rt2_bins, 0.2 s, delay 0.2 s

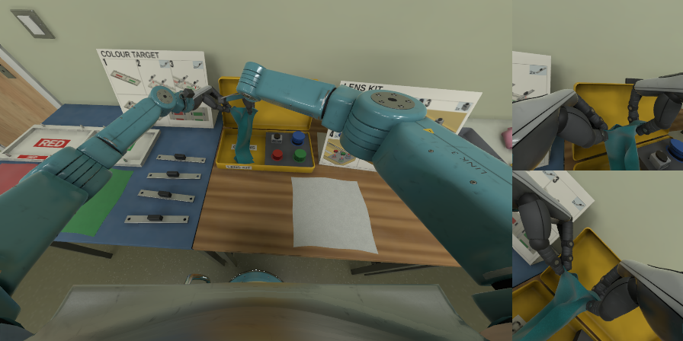R 688 22 169, 19 -1 -98, 98 2 19, 0, tips 15 35 124, 21 49 125, 4 52 125. L 695 106 172, 6 -78 -62, -99 5 -15, 0, tips 13 -36 125, 21 -48 125, 4 -49 124. Base. Head 0 55. Camera 139 0 556, 57 0 -82, 0 -100 0

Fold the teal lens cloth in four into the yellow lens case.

0 126 128 148 125 130 125 254 128 128 128 128 128 128 128 128 128 126 128 149 121 133 134 255 128 128 128 128 128 128 128 128 128 128 128 128 128 128
